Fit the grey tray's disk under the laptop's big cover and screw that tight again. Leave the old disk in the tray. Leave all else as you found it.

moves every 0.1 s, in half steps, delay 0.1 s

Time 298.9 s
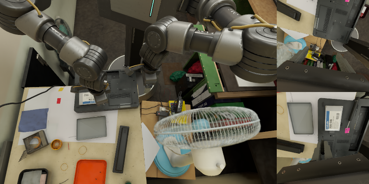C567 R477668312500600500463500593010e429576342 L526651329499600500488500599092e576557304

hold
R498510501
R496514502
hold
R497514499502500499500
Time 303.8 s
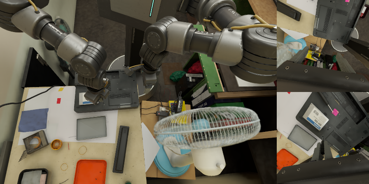C567 R477665313500600500537500593010e428573343 L526651329499600500488500599092e576557304

R500498509500426500500
R497500508500426500500e504476505
R499500507500426500500
R500498509498426501500
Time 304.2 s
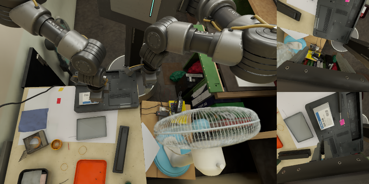C567 R476665314500600500486500599010e429569343 L526651329499600500488500599092e576557304

R500498509500426500500
R497498508500428500500
R497498508500426500500
R499498507500426500500
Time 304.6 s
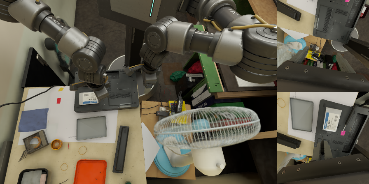C567 R476664316500600500439500579010e429566344 L526651329499600500488499599092e576557304

R500500509500426500500e506482504
R500500509500428500500e507478506
R498498510500428500500
R498498510500426500500
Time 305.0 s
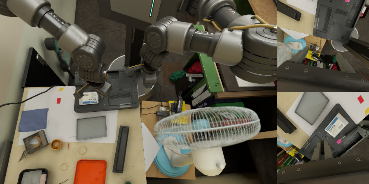C567 R476664318500600500408500538010e430562345 L526651329499600500488499599092e576557304

R499498507500426500500
R499500507500426500500
R500500509500428500500
R498498510500428500500e507480506
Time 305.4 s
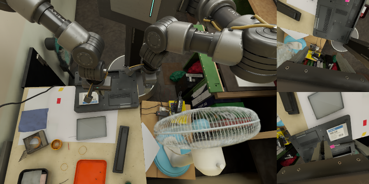C567 R475664319500600500401500488010e431560346 L526651329499600500488500599092e576557304

R500498509500426500500e510478507
R499498507500426500500e509482505
R499498507500426500500
R497498508500426500500
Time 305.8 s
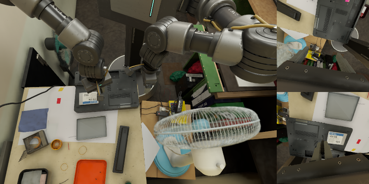C567 R475664321500600500416500445010e433556347 L526651329499600500488500599092e576557304

R498500510500428500500
R500500509500426500500
R500498509500426500500
R500498509500426500500e499496503
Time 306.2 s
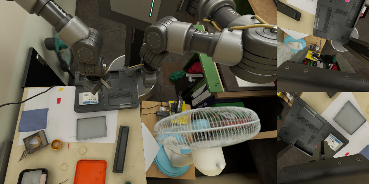C567 R475664323500600500460500408010e434553348 L526651329499600500488500599092e576557304

R497498508500428500500e496498502
R497500508500428500500
R499498507500428500500
R500500509500432500500
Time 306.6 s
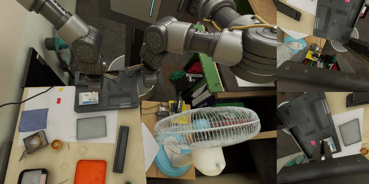C567 R475663324500600500504500400010e434553348 L525651329499600500488500599092e576557304

R501498506500442500500e493506499
R500498504500460500500
R499500503500474500500
R498500501501488502500
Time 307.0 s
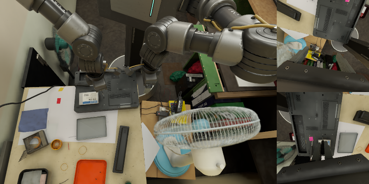C567 R475663325500600499539499408010e433552348 L526651329499600500488500599092e576557304

hold
hold
hold
hold
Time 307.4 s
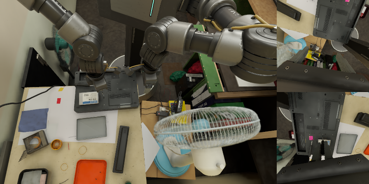C567 R475663325499600500542500409010e434552348 L526651329499600500488500599092e576557304

R501506502
R502514504
R502518504500498500500
R500518500
